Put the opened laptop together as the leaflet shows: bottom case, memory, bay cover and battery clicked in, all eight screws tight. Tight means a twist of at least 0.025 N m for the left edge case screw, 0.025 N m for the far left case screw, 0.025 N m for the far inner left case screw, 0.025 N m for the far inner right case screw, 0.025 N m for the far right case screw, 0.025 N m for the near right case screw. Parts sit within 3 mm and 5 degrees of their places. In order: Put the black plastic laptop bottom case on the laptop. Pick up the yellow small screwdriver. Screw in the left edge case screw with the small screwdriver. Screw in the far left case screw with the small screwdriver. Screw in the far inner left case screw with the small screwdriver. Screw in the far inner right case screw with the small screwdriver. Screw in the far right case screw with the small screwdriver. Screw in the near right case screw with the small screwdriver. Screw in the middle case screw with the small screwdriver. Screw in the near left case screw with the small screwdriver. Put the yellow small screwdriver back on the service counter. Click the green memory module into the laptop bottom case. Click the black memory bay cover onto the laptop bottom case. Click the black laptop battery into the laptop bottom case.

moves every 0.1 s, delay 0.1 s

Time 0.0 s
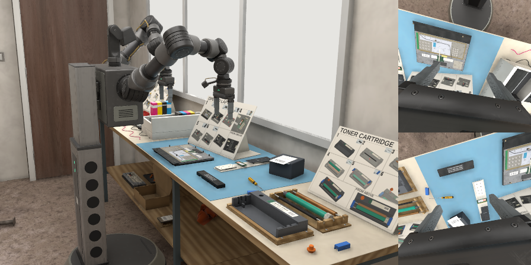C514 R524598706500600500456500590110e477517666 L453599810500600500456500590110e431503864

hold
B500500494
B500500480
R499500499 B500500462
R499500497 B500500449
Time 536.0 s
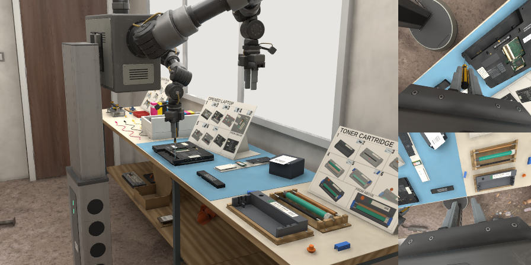C514 R546560650500600500548500412030e541470592 L469631741501600500544499590014e457537795

L499500500
L500499500500500500500
L500497500
L501497500
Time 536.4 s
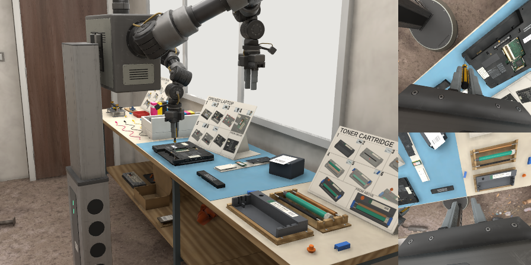C514 R546560650500600500548500412030e541470592 L469631741500600500544500590014e457537795

L500498500
hold
hold
L500501500
hold
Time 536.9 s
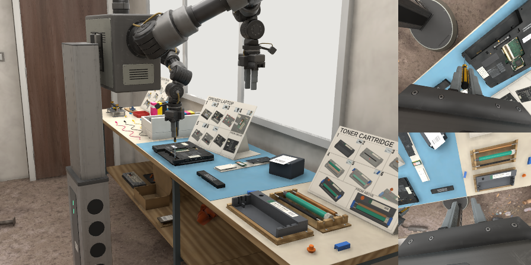C514 R546560650500600500548500412030e541470592 L469630741500600500544500590014e457536795

hold
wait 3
L500501500
hold
L500501500
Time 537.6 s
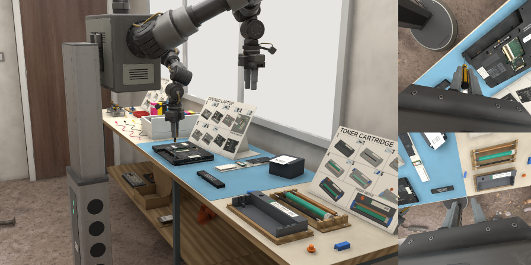C514 R546560650500600500548500412030e541470592 L469630741500600500544500590014e457537795

hold
L500501500
hold
L500501500
hold
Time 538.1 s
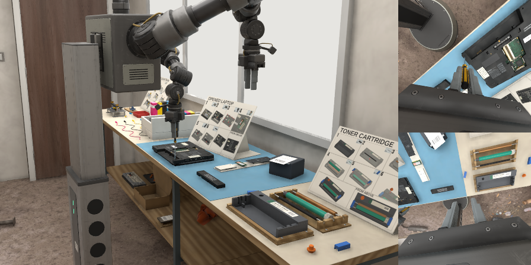C514 R546560650500600500548500412030e541470592 L469631741500600500544500590014e457537795

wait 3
L500501500
L500502499500511500500
L499503499500531500500
L499503499500547500500
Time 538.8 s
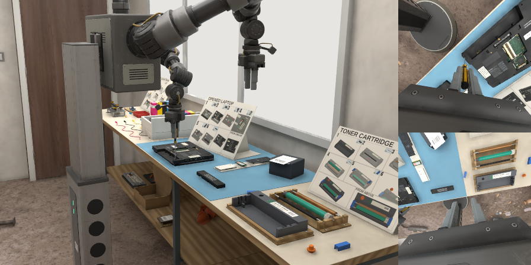C514 R546560650500600500548500412030e541470592 L469631740500600500553500585014e457537795

L499502499500553500500
L498502499500554500500
L498502499500554500500
L498502500500554500500
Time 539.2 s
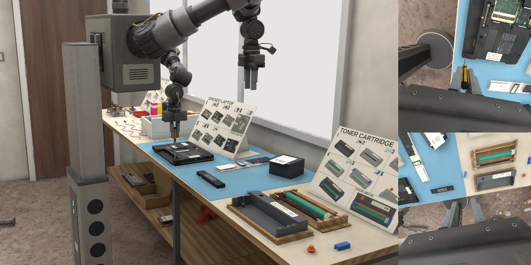C514 R546560650500600500548500412030e541470592 L469631740500600500596500529014e458537794

L498502500500554500500
L498502500500554500500
L498502501500554500500
L499502501500554501500
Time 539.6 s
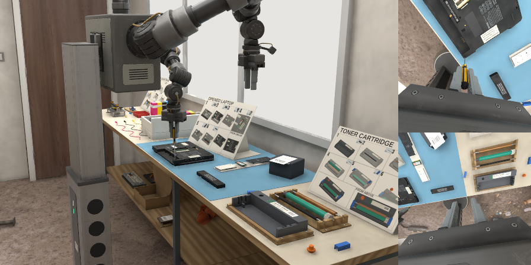C514 R546560650500600500548500412030e541470592 L468631740501600501590500455014e458536794

L499502501500553501500
L498502501500553500500
L499502502499554500500
L499502503499554500500
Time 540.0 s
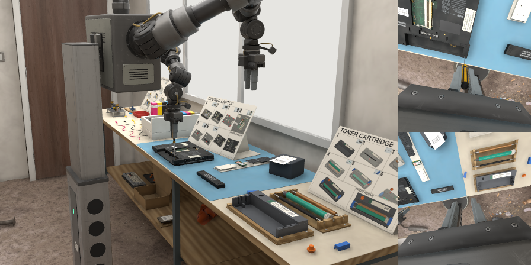C514 R546560650500600500548500412030e541470592 L468631740500600501536500407014e459535794

L499502501500554500500
L500502501500554500500
L500502502500554500500
L500502501500553500500
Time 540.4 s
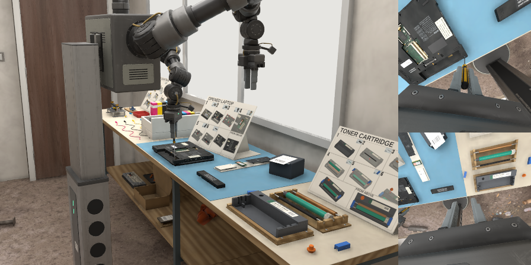C514 R546560650500600500548500412030e541470592 L468631741500600500462500407014e459534794

L501502501500553500500
L501502501500554500500
L501502501500554500500
L501502501500554500500
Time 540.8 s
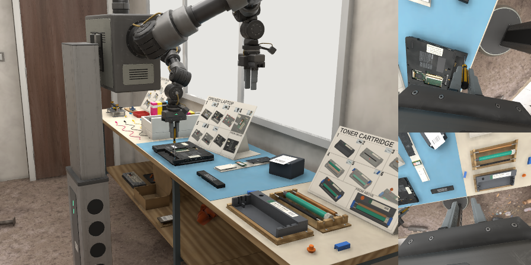C514 R546560650500600500548500412030e541470592 L468631741500600500410500457014e459533794

L501502500500554500500
L501502500500554500500
L501502500500546500500
L502502500500527501500
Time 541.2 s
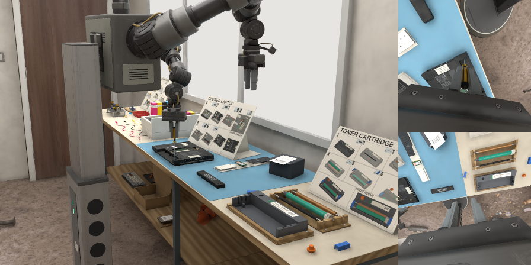C514 R546560650500600500548500412030e541470592 L468631742501600500405500530014e460532794

L501502500
hold
hold
L500500500
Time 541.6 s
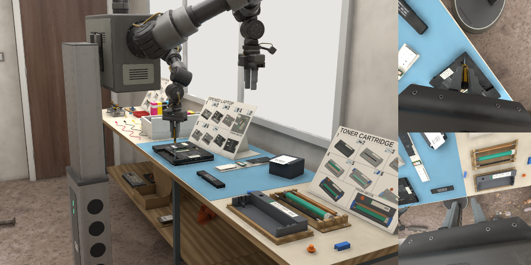C514 R546560650500600500548500412030e541470592 L469631741500600501410499544014e460531793

L499498501499496499500
L498497501499476499500
L498498500500455500500e498501502
L498500500500443501500
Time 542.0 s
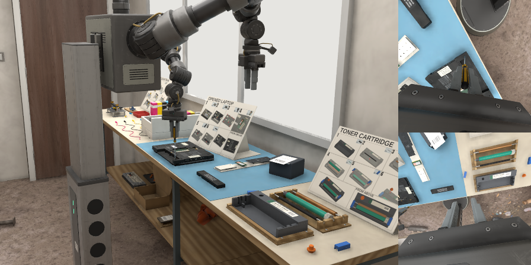C514 R546560650500600500548500412030e541470592 L468631742500600500403501523014e459531795

L498500499500440500500
L498500500500439500500e498503501
L499500499500439500500
L499500499500439500500
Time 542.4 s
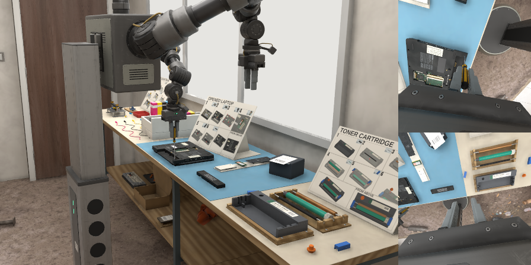C514 R546560650500600500548500412030e541470592 L468631742500600500418500443014e458533795

L499500498500439500500
L499500498500439500500
L500499498500439500500e500503499
L500500498500439500500
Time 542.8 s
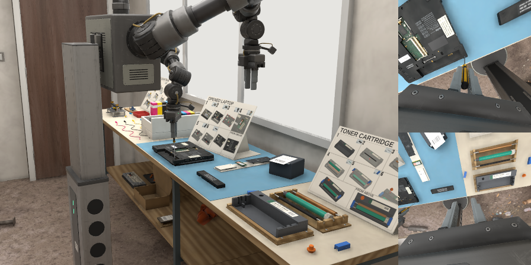C514 R546560650500600500548500412030e541470592 L467631741500600500489500401014e457535795

L500500498500439500500
L500500499500439500500
L501500499500439500500e500502499
L501500499500439500500
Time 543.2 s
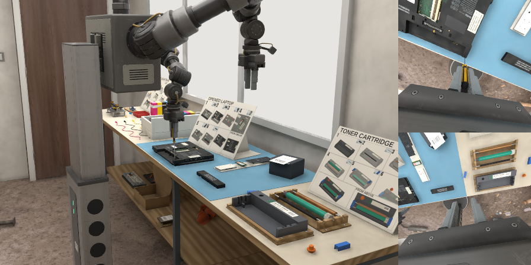C514 R546560650500600500548500412030e541470592 L468631740500600500568500427014e457537795

L502500499500439500500
L502500499500440500500e502499500
L501500500500439500500e506492498
L501500500500439500500
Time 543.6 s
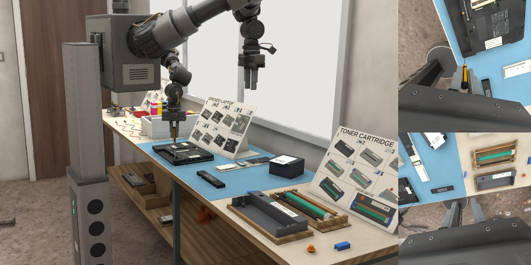C514 R546560650500600500548500412030e541470592 L468631740500600500600500504014e457538795

L501500501499439500500
L501501502499438500500
L501501502500443500500e498502501
L500502501500463500500
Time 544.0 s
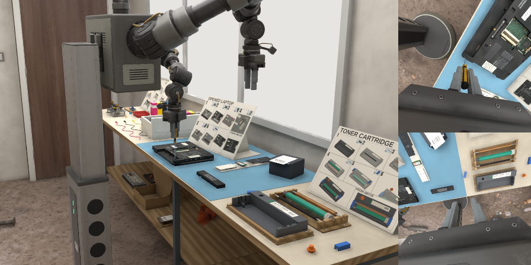C514 R546560650500600500548500412030e541470592 L469631740500600500563500578014e456538795

L500503500500489500500
L500503499500521500500
L499503498500546500500
L498503498500558500500
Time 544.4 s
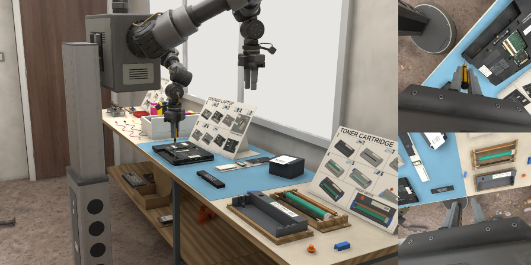C514 R546560650500600500548500412030e541470593 L469631741500600501562499579014e457538795

L499503499499561501500e504496498
L499503500499563501500
L497503499500563500500
L498503499500562500500
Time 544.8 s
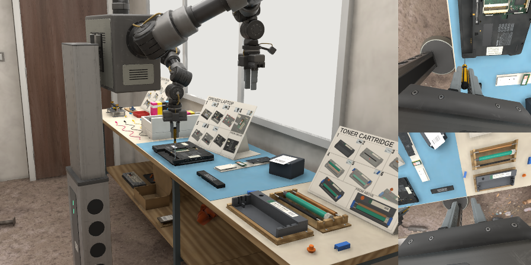C514 R546560650500600500548500412030e541470592 L469631740500600500600500507014e458536794

L497503500500562500500
L498503501499563501500
L497503501500563500500
L499503501500563501500
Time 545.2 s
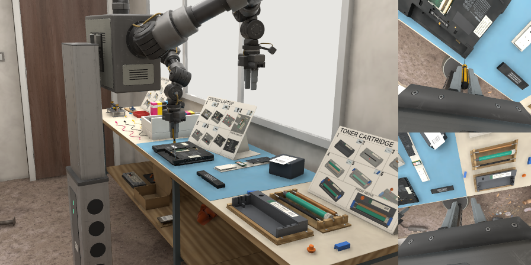C514 R546560650500600500548500412030e541470592 L468631740500600500571500429014e458535794

L499503502500563501500
L499503502500562501500
L499503502500562500500e501496500
L499503502500562500500
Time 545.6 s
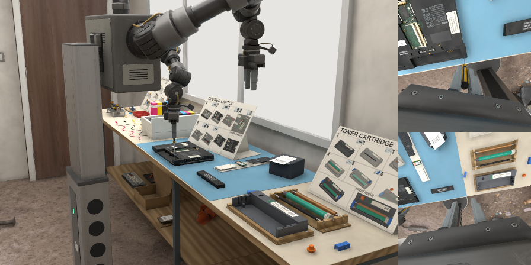C514 R546560650500600500548500412030e541470592 L468631741500600500493500400014e459534794

L500503502500563500500
L500503502500563500500e503495499
L501503502500563500500
L501503502500562500500
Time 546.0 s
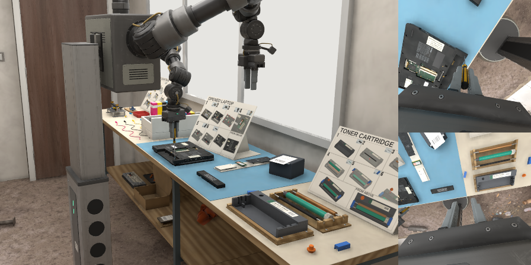C514 R546560650500600500548500412030e541470593 L468631741500600500420500440014e460532794

L501503502500562500500
L502503500501562500500e506496496
L502503500501558500500
L501503501500539500500
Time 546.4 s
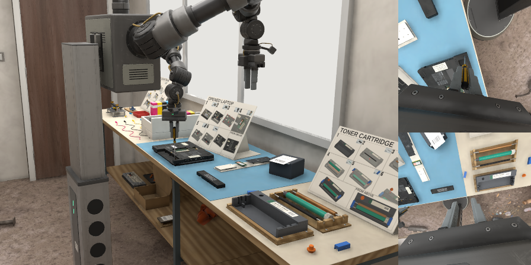C514 R546560650500600500548500412030e541470592 L468631742500600500402500521014e461529794

L501503500500517500500
hold
L500503500
hold
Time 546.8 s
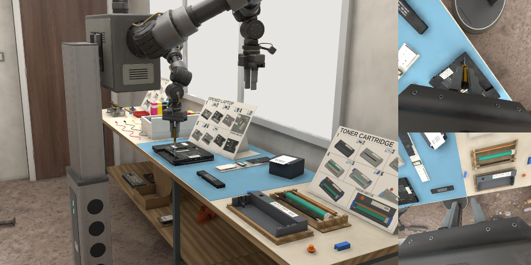C514 R546560650500600500548500412030e541470592 L469631741499600500410499543014e462528792

hold
L500501500
L499498500500497499500
L499498500500477499500
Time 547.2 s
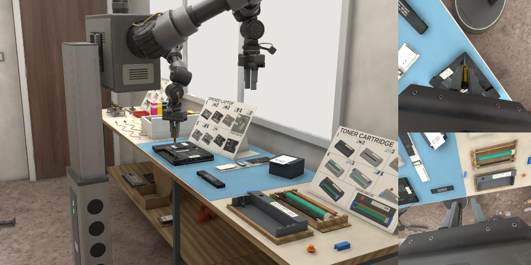C514 R546560650500600500548500412030e541470592 L469631741500600500410500543014e462529793

L499498501500455500500e498500503
L497500501499443500500
L498500500500439500500
L498500499500439500500
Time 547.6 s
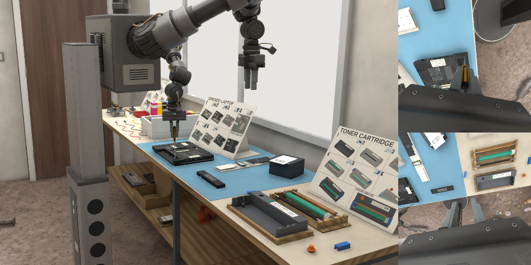C514 R546560650500600500548500412030e541470592 L468631742500600500402500482014e461529794

L499499498500440500500e499503501
L499500498500439500500
L499500498500439500500
L499500498500439500500e499504500
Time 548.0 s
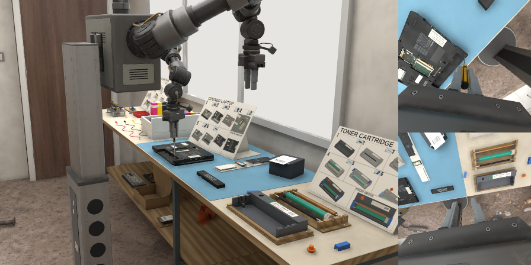C514 R546560650500600500548500412030e541470592 L468631741500600500449500414014e460531794

L500500499500439500500
L500500499500439500500
L500500499500439500500
L501500498500439500500e500503500
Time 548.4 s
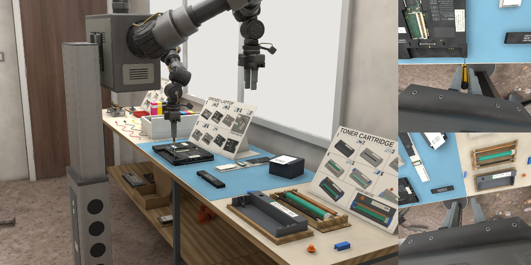C514 R546560650500600500548500412030e541470592 L467631741500600500531500405014e459533794

L501500498500439500500
L502500499500439500500
L501500500500440500500
L501500500500439500500e498503502
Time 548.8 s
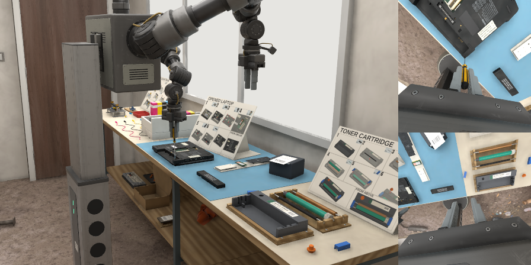C514 R546560650500600500548500412030e541470592 L468631740500600500592500461014e458535794

L501500500500439500500
L502500500500439500500
L502501500500438500500
L502501501500439500500e498503501
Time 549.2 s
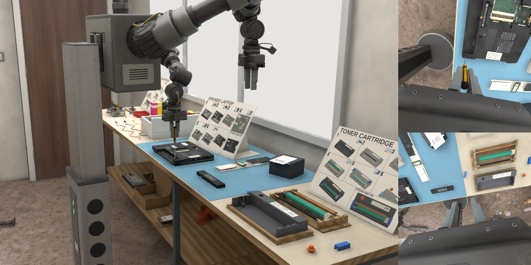C514 R546560650500600500548500412030e541470592 L469631740500600500589500545014e457537794

L501501501500444500500
L500502501500463500500
L499503500500488500500
L499502499500520500500
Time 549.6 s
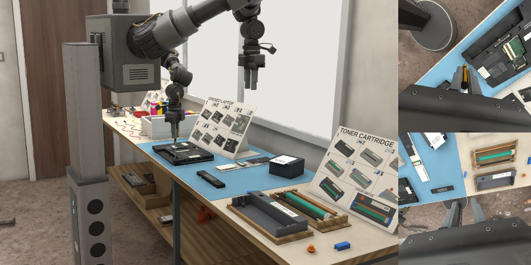C514 R546560650500600500548500412030e541470592 L469631741500600500545500589014e456539795

L499502499500546500500
L498502499500559500500e503495500
L498502499500562500500
L498502500500563500500
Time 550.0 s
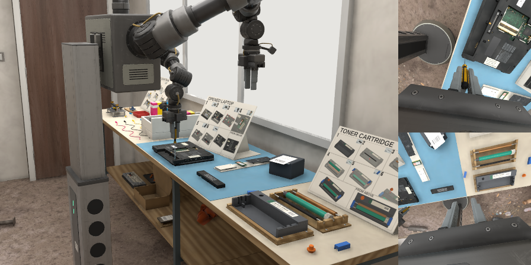C514 R546560650500600500548500412030e541470592 L469631740501600500588499547014e457538794

L499502500500562501500
L499502500500562501500e503495500
L498502500500562500500
L498502501500562500500
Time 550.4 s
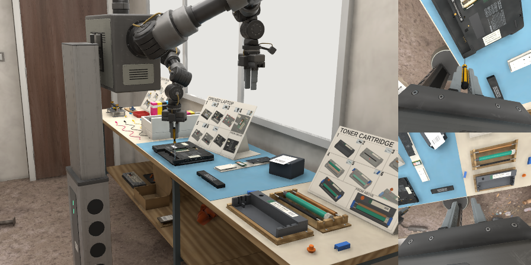C514 R546560650500600500548500412030e541470592 L468632740500600500594500465014e458536794

L498502501500562500500e502496499
L498502501500562500500
L499502502500562500500
L499502502500562500500e502495499
